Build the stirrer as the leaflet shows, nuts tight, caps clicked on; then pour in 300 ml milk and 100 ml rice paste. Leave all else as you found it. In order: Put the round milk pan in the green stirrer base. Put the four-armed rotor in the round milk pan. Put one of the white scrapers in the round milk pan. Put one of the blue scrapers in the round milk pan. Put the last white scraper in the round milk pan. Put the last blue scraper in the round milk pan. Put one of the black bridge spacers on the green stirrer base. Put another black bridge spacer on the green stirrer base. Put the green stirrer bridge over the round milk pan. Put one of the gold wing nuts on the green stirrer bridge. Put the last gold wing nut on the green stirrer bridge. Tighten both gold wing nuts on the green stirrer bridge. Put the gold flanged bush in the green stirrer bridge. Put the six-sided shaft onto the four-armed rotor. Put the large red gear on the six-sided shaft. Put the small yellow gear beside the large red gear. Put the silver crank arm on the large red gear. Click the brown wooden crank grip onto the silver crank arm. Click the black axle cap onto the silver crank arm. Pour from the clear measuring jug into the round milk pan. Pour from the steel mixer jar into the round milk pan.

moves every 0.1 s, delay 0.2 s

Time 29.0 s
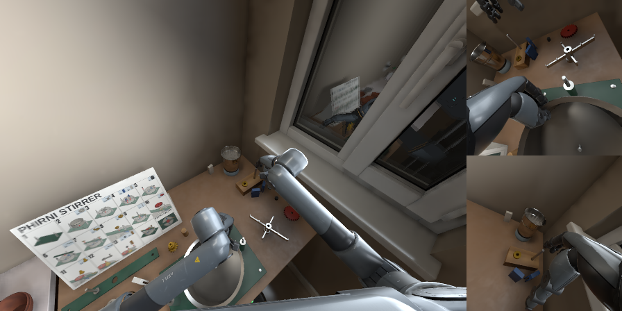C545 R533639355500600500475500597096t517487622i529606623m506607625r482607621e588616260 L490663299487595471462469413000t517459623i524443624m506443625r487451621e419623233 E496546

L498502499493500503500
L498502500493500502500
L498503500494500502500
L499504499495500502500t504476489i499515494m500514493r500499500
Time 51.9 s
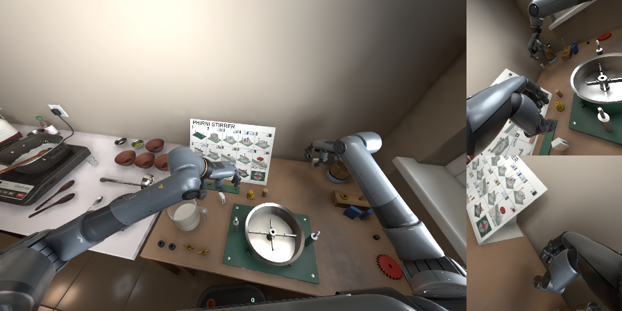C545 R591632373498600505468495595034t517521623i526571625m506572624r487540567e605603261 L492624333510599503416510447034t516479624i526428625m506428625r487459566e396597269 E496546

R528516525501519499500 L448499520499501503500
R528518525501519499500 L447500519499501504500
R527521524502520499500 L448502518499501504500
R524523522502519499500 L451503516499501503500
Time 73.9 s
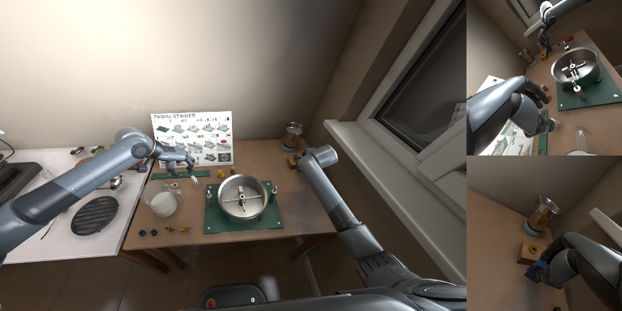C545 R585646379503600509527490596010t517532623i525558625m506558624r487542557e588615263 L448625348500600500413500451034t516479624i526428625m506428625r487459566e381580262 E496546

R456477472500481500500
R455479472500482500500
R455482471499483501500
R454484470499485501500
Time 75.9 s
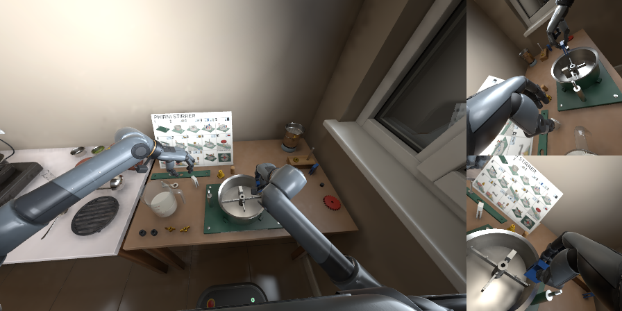C545 R527635341498600508484492598010t517532623i525558625m506558624r487542557e584620248 L448625348500600500413500451034t516479624i526428625m506428625r487459566e381580262 E496546

R498518500
R498514499499499500500
R499511499
R500510500
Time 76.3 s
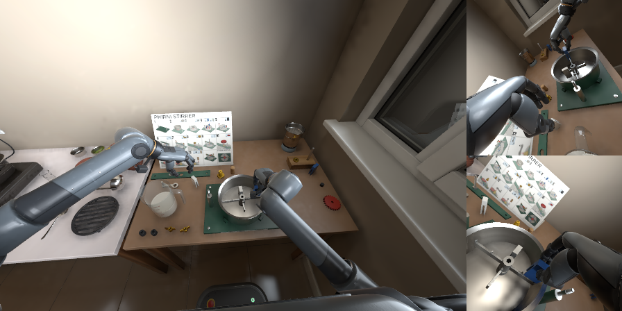C545 R526642341497600506482494598010t517532623i525558625m506558624r487542557e584621246 L448625348500600500413500451034t516479624i526428625m506428625r487459566e381580262 E496546

R500507500
R500505500
R500503500
hold
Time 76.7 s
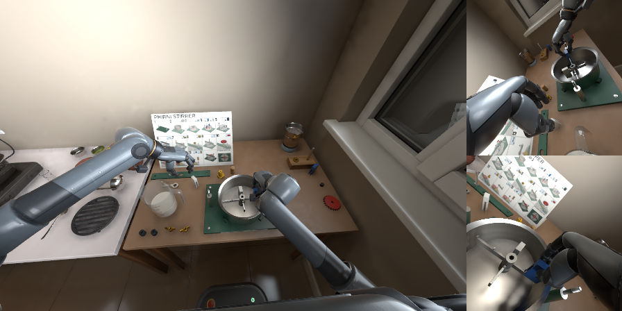C545 R525646341497600505482494598010t517532623i525558625m506558624r487542557e584621245 L448625348500600500413500451034t516479624i526428625m506428625r487459566e381580262 E496546

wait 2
R500503500
R500507500
R500514500
R500518500
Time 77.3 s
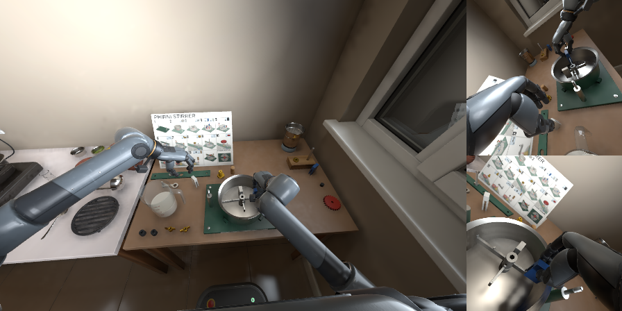C545 R526648341497600505482494598010t517532623i525558625m506558624r487542557e584621244 L448625348500600500413500451034t516479624i526428625m506428625r487459566e381580262 E496546

R500518500
R500515500
R500510500
R501505500t502513496i499492497m500493497r500501499
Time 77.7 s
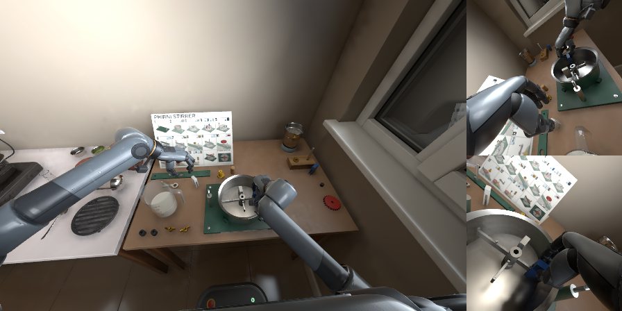C545 R525654341497600505482495598010t517532623i525558625m506558624r487542557e583621243 L448625348500600500413500451034t516479624i526428625m506428625r487459566e381580262 E496546

R500502500t501504499i500497499m500498499r500500499
Rt500499500i500501500m500501500r500499500
Rt500499500i500502500m500502500r500499501
Rt500499500i500502500m500502500
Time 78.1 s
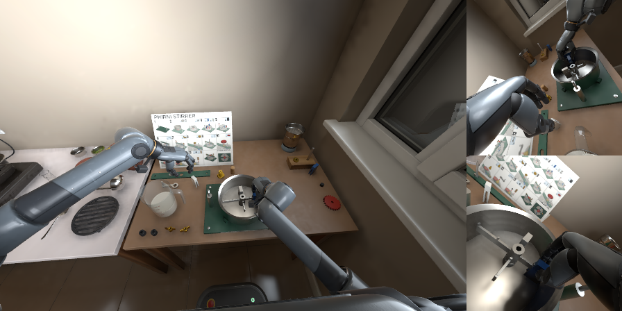C545 R525657341497600505482494598011t517531623i525558625m506558624r486543556e583621242 L448625348500600500413500451034t516479624i526428625m506428625r487459566e381580262 E496546

Rt500498500i500502500m500502500
Rt500497500i500503500m500503500
Rm500502500r500501500
Rt500500499
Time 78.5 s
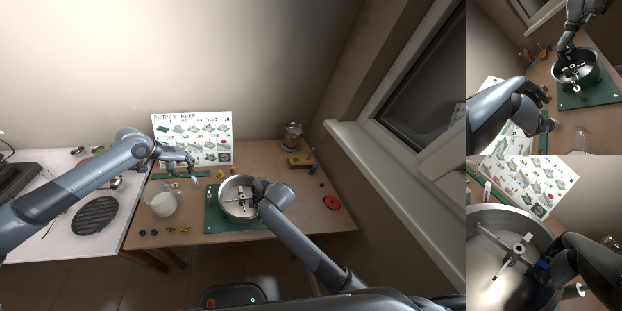C545 R525657341497600505482494598016t517529623i525561625m506561625r487542557e583621242 L448625348500600500413500451034t516479624i526428625m506428625r487459566e381580262 E496546

Rt500502500
hold
Rt500501500
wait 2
R500495500 L499503507500497499500
R501488500 L498508515501494499500
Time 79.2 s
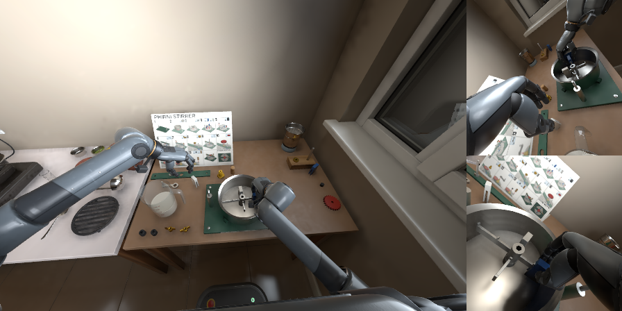C545 R525657341497600505482494598017t517529623i525563625m506563625r486542557e583621242 L448625348500600500413500451034t516479624i526428625m506428625r487459566e381580262 E496546

R502476501i500502500m500502500r500499502 L497520524502491498500
R505467502r500499505 L495533530503488497500
R511460507i500501500r500499505e509495516 L495542531503486496500
R519459512499499500500t500497501i500503500m500504500r500499506 L496544527503486497500
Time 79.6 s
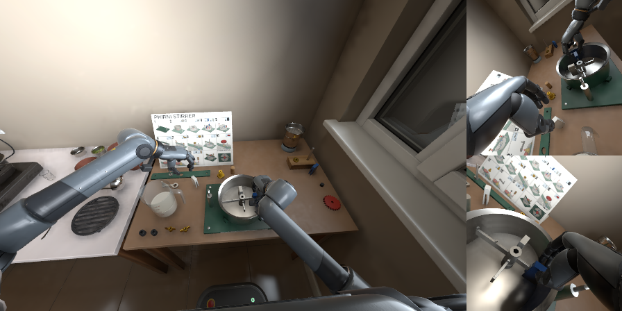C545 R526651341497600505482494598018t517529623i525564625m506563625r487542558e583621243 L447629355502600501417502444034t516479624i526428625m506428625r487459566e383583264 E496546

R529463517498498499500t500492501i501507500m500508500r500499505 L497536519503489498500
R536469521498497499500 L499526511502493499500
R538475522497497498500t500495500 L500514504
R535481521497497498500 L500504501501499500500
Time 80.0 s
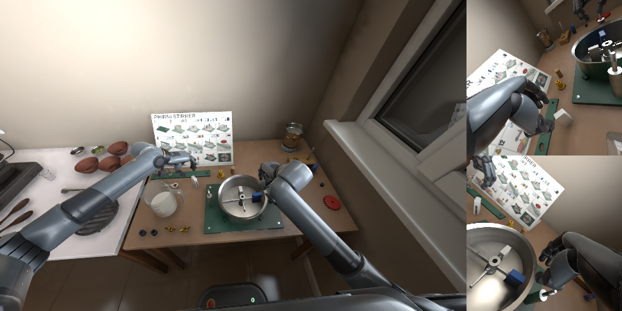C545 R536633347498600504480496598028t517525624i526569625m506570625r487540565e590617253 L445648366506600505430508429034t516479624i526428625m506428625r487459566e391593266 E496546

R526487516498497498500 L500500500
R516493510
R507497504
R502499501500500500500
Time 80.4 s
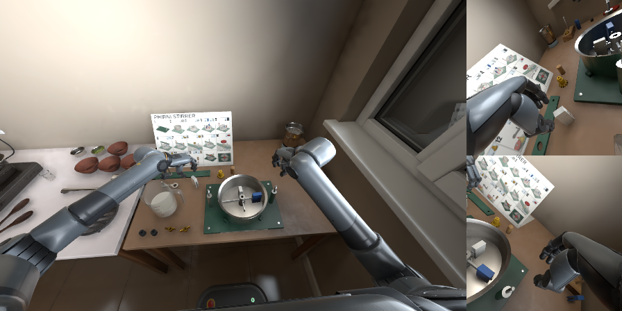C545 R549626355500600500475500597034t517522624i526572625m506572625r487540566e594613259 L445650367506600506431508428034t516479624i526428625m506428625r487459566e391594266 E496546

hold
hold
L502503498
L505506497
L508512495500501500500
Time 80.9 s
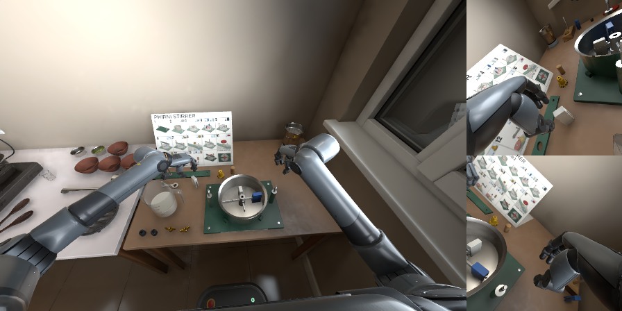C545 R550626356500600500475500597034t517522624i526572625m506572625r487540566e594612259 L445650367506600506431509428034t516479624i526428625m506428625r487459566e391594266 E496546

L508518495
L506521496500501500500
L504520497
L501514499
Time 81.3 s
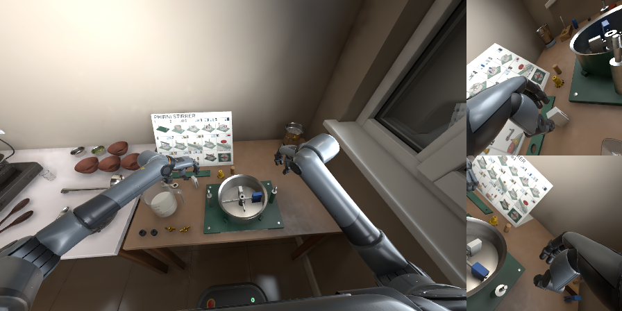C545 R550626356500600500475500597034t517522624i526572625m506572625r487540566e594612259 L448656365506600506431509429034t516479624i526428625m506428625r487459566e393597265 E496546

L500509500
hold
hold
Lt500497500i500505500m500503500
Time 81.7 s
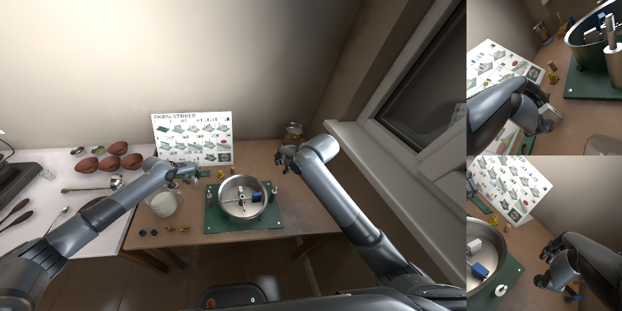C545 R550626356500600500475500597034t517522624i526572625m506572625r487540566e594612259 L449662364506600506430508429034t516479624i526428625m506428625r487459566e395598265 E496546

Lt500494500i499507500m500505500
Li499507500m500505500
Lt500495500i499507500m500505500
Lt500496500i499507500m500505500
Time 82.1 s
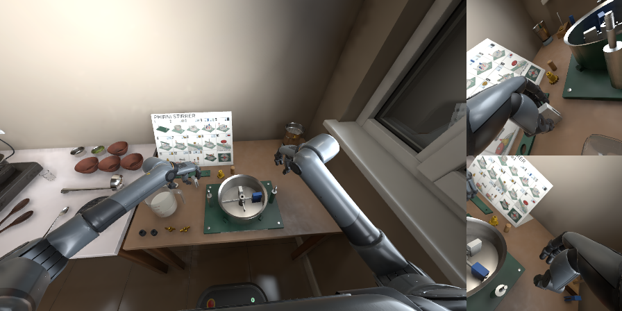C545 R550626356500600500475500597034t517522624i526572625m506572625r487540566e594612259 L449662364506600506430509429028t516476624i525432625m506431625r487459566e395598265 E496546

Lt500495500i499507499m500505500
Lt500495500i499508499m500505500
Lt501500500i500504500m500505500
Li500501500m500505500
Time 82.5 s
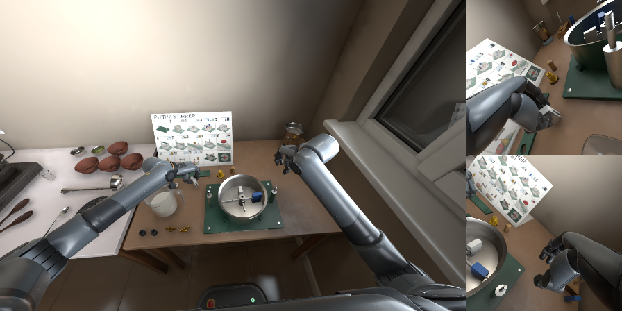C545 R550626356500600500475500597034t517522624i526572625m506572625r487540566e594612259 L449662364506600506430509429015t516471624i525441625m506437625r487459566e395598265 E496546

Lm500506499
Lm500506499
Lt500493498i500506498m500501499
Lt500485496i499509497m500503498r500500498
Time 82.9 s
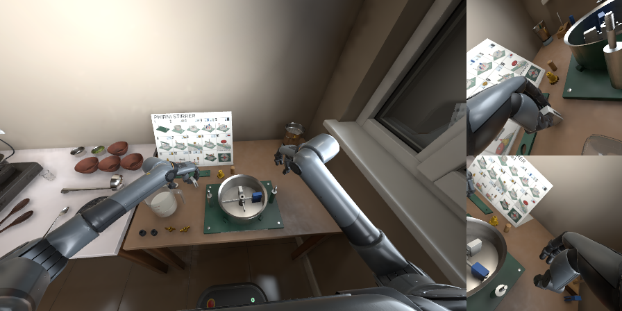C545 R550626356500600500475500597034t517522624i526572625m506572625r487540566e594612259 L449662365506600506430509429013t517472624i524442625m506443625r487459566e395598265 E496546

Lt501479493i499511496m500506496r500500497
Lt502479494m500508496
Lr500500497
Li499511496r500500497
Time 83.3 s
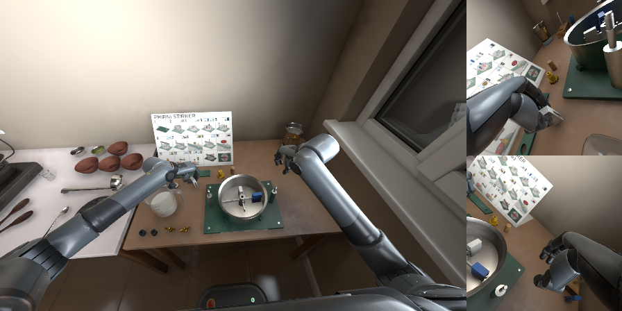C545 R550626356500600500475500597034t517522624i526572625m506572625r487540566e594612259 L449662364506600506430508429010t516470623i524444625m506443624r487459564e395598265 E496546

Lt503481494
Lr500500497
L500499500
L501494499500501500500
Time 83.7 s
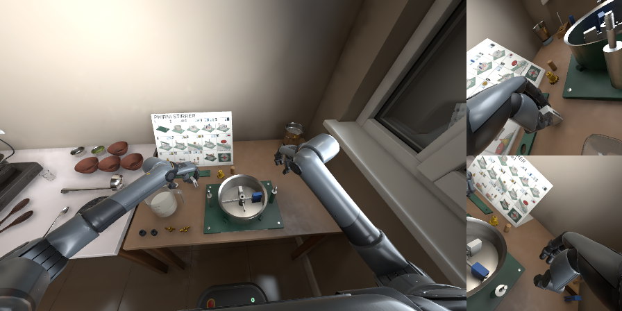C545 R550626356500600500475500597034t517522624i526572625m506572625r487540566e594612259 L449662364506600506430509429010t516469624i524444625m506443624r487459561e395598265 E496546

L502486499500503500500r500499498
L506472497500508500500
L511460493500513500500
L520456487500517500500r500499499
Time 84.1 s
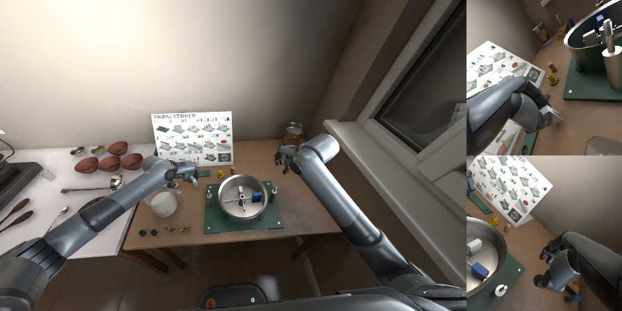C545 R550626356500600500475500597034t517522624i526572625m506572625r487540566e594612259 L450659364506600506429509430010t516469624i524443625m506443624r487459559e394597265 E496546

L529459482500519500500
L537467478500520500500
L542474475499520500500
L546480473499519500500
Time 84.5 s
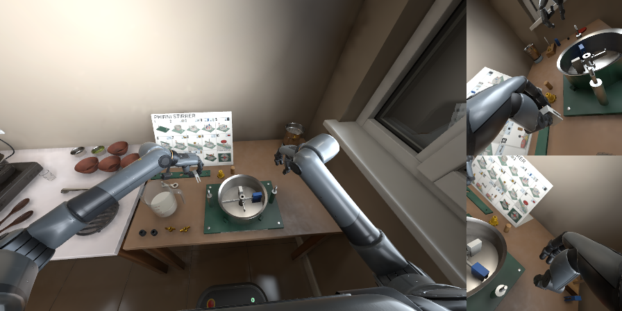C545 R550626356500600500475500597034t517522624i526572625m506572625r487540566e594612259 L460640358507600505413509451010t516469624i524444625m506443624r486458557e391590270 E496546

L547485472499518500500
L548490472499515499500
L549494472500510499500
L549498471500505500500
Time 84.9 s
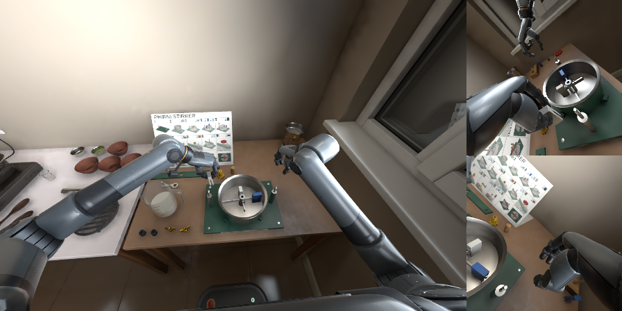C545 R550626356500600500475500597034t517522624i526572625m506572625r487540566e594612259 L480632347508600502403509477010t516469624i524444625m506443624r486458557e395590276 E496546

L548502471500502500500
L544510473
L539516477
L528518484
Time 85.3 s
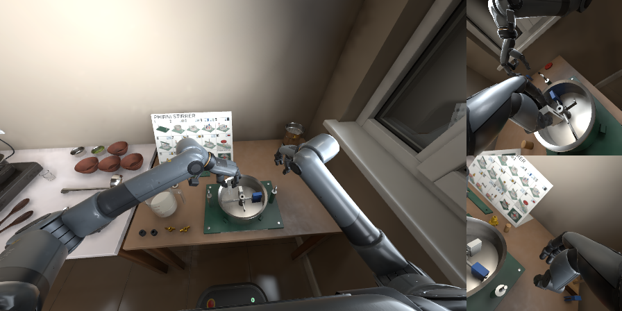C545 R550626356500600500475500597034t517522624i526572625m506572625r487540566e594612259 L501632335509600502402509484010t516469624i524444625m506443624r486458557e403595279 E496546

L516515491
L506509496
hold
hold
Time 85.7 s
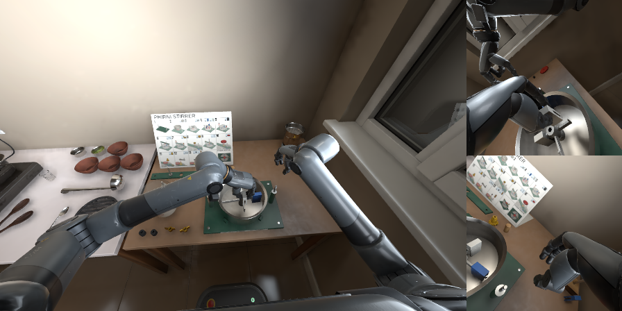C545 R550626356500600500475500597034t517522624i526572625m506572625r487540566e594612259 L511638329509600501402509484010t516469624i524444625m506443624r486458557e408599279 E496546

hold
hold
L500504500499500502500
L500509500498499504500
L500511500498499505500
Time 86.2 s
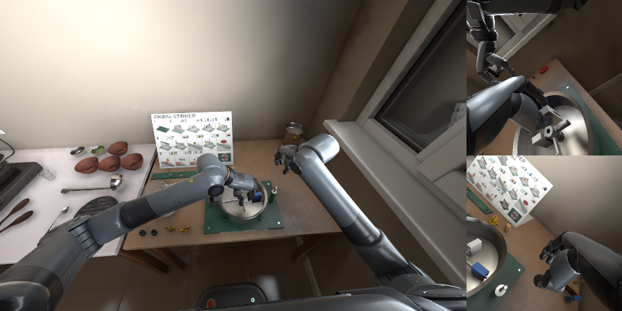C545 R550626356500600500475500597034t517522624i526572625m506572625r487540566e594612259 L511639329509600502402509484010t516469624i524444625m506443624r486458557e408600279 E496546

L500511500499499504500
L500510501
L500510500
L500508500
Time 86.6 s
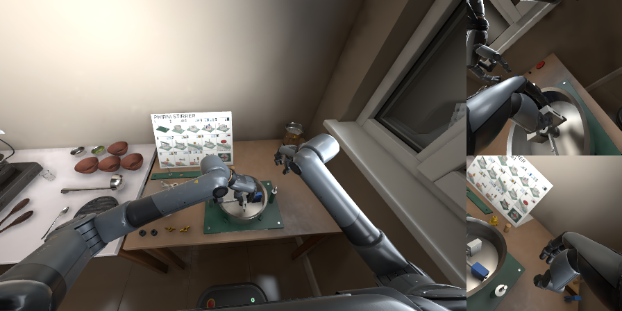C545 R550626356500600500475500597034t517522624i526572625m506572625r487540566e594612259 L511644329502600499402502482010t516469624i524444625m506443624r486458557e410600280 E496546

L500505500
L500502500
hold
hold
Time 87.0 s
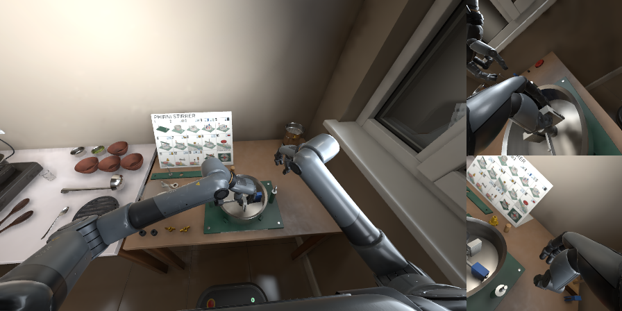C545 R550626356500600500475500597034t517522624i526572625m506572625r487540566e594612259 L511647329503600499402502482010t516469624i524444625m506443624r486458557e411601279 E496546

L499504500
L499508500
L500514500
L500518500
L500518500
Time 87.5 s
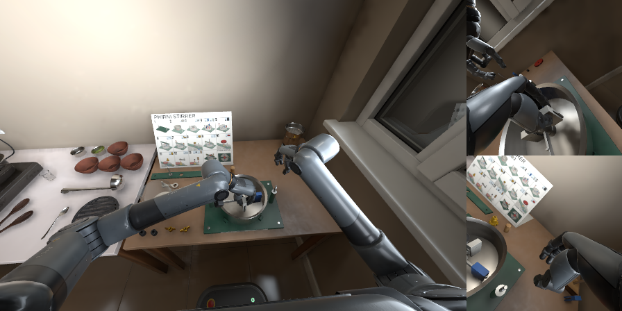C545 R550626356500600500475500597034t517522624i526572625m506572625r487540566e594612259 L511650329503600499402502482010t516469624i524444625m506443624r486458557e411602279 E496546

L501515500
L500510500
L500505499t503485496i499509497m500506498
Lt501495499i500503499m500502499
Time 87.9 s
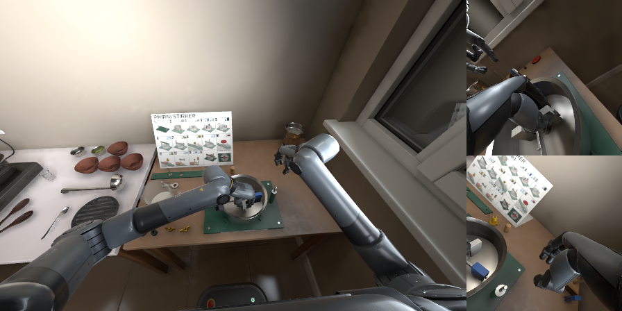C545 R550626356500600500475500597034t517522624i526572625m506572625r487540566e594612259 L511657329503600499402502482010t516469624i524444625m506443624r486458557e412604278 E496546

L499502500t500501500i500499500m500499500
Lt500501500i500499500m500499500
Lt500502500i500498500m500498500
Lt500502500i500498500m500498500
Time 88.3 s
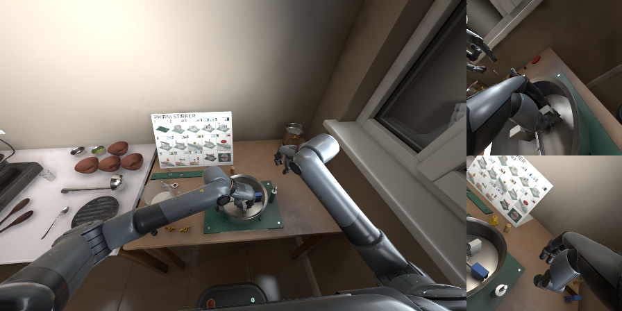C545 R550626356500600500475500597034t517522624i526572625m506572625r487540566e594612259 L511657329503600499402502482013t516471624i524442625m506442625r486458557e412604277 E496546

Lt500505500i501493500m500493500r500501501
L500500500t500503500i501493500m500494500r500501505
Lt501500500r500502506
Lt500497500r500502506
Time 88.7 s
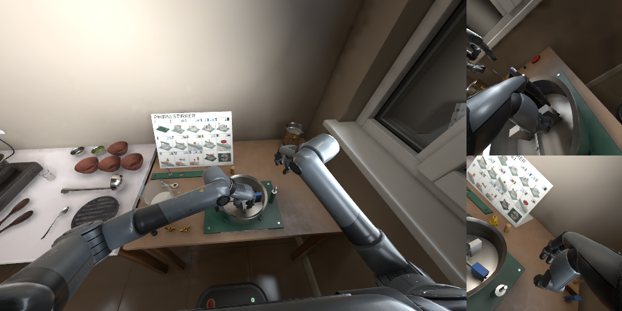C545 R550626356500600500475500597034t517522624i526572625m506572625r487540566e594612259 L511658329502600499402502482022t516475624i525436625m506436625r487458559e412604277 E496546

Lr500501505
Lt500498500i500500499
hold
hold
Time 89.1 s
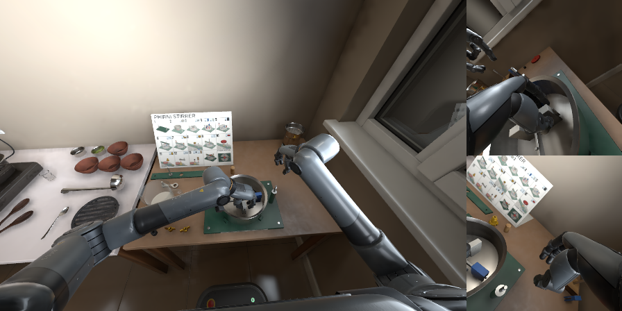C545 R550626356500600500475500597034t517522624i526572625m506572625r487540566e594612259 L511658329503600499402502482022t516472624i525434625m506435625r487460565e412604277 E496546

Lr500500501
R501499500 L500499500
R504496502500499499500 L499492500
R509493505500498497500 L497483501500499500500
R520490511500495494500 L489473503500496501500
R531490517501493491500 L479464506500493501500t500503500i500498500m500497500
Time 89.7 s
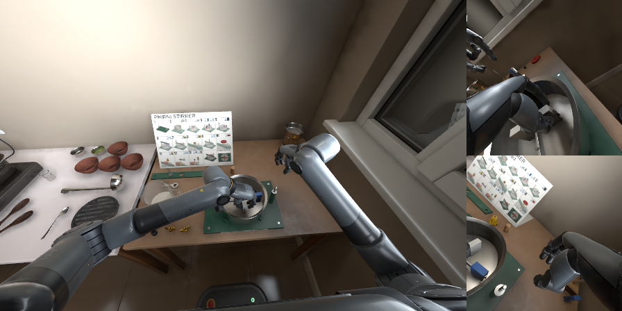C545 R551624357501600500474500597034t517522624i526572625m506572625r487540566e595611261 L511655329503600499402502482021t517472624i525434624m506434625r487460567e411603278 E496546

R540494521501492490500 L468462510500491501500t500508500i501492500m500492500
R546499523501492489500 L461465512500489501500t500509500i501491500m500491500
R548503525502491489500 L457468513499488501500
R548507525503491489500 L455471514499488501500
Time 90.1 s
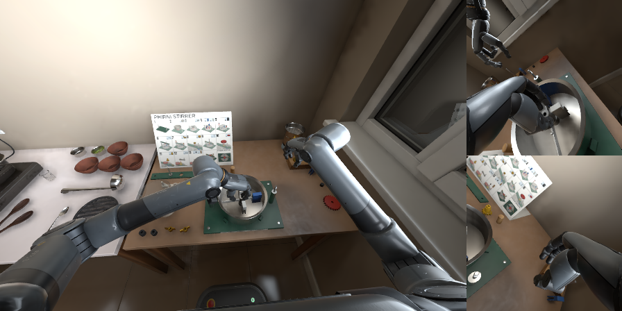C545 R566622364514599501465504593034t517522624i526572625m506572625r487540566e602604265 L500640332501600500404501471031t517477624i526429624m506429625r487460567e401597275 E496546

R548510525503491488500 L453474515500489501500
R547512524503491488500 L452478515500491501500
R546515523504491489500 L450483516500494501500
R544518523505491489500 L448488516
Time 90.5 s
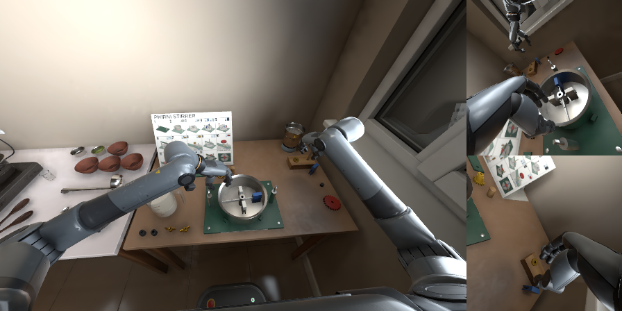C545 R588625376530595508453508588034t517522624i526572625m506572625r487540566e606598269 L480628338501600500411501455040t517481624i526425624m506425625r487460567e390589269 E496546

R539522520504492490500 L448494517499499500500
R532523516504493491500 L450499516
R521520511503495493500 L461502513500500500500
R511515506502497496500 L474503508
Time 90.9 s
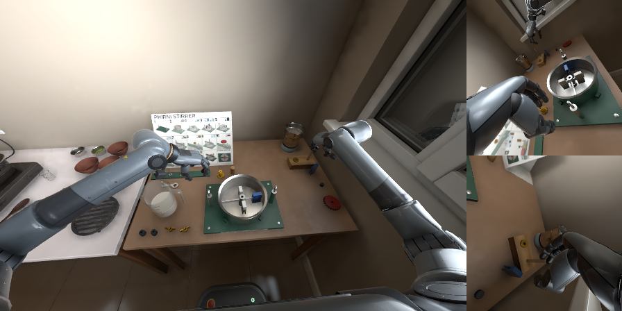C545 R607633385543589517444512582034t517522624i526572625m506572625r487540566e607595271 L457624345500600500413500451040t517481624i526425624m506425625r487460567e383582263 E496546

R504508502502498498500 L487503504
hold
hold
hold
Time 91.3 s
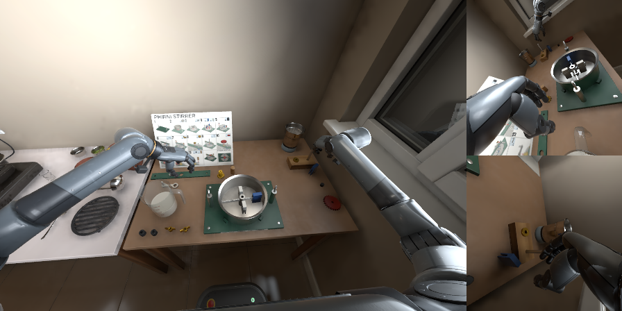C545 R612638388547586521441512580034t517522624i526572625m506572625r487540566e607595271 L448625348501600500413500451040t517481624i526425624m506425625r487460567e382581261 E496546

hold
R499505499
R498511498
R497520497
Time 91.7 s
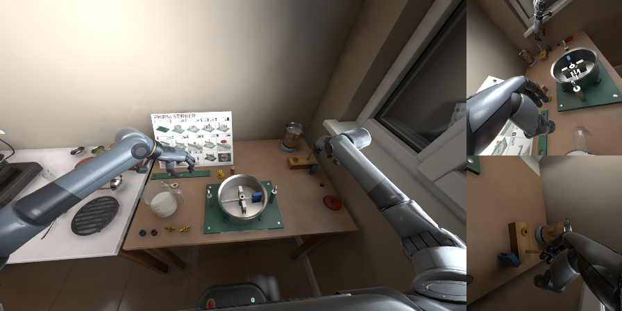C545 R611638388547586522441512580034t517522624i526572625m506572625r487540566e607596271 L448625348500600500413500451040t517481624i526425624m506425625r487460567e382581262 E496546

R496528497
R496533497
R496533497500500501500
R497530497
